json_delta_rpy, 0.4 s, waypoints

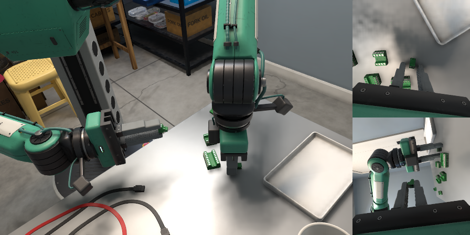R 547 424 115, -19 98 0, -1 0 -100, 14. L 562 572 13, -1 0 -100, 100 -8 -1, 25. Camera 939 515 473, -76 -9 -64, -2 99 -12

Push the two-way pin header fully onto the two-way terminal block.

{"right": {"position": {"x": 0.1, "y": -0.1, "z": 0.0}, "rotation": {"roll": 0.0, "pitch": -0.1, "yaw": 0.0}, "grip": 0.00}, "left": {"position": {"x": 0.4, "y": 0.8, "z": -0.2}, "grip": 0.00}}
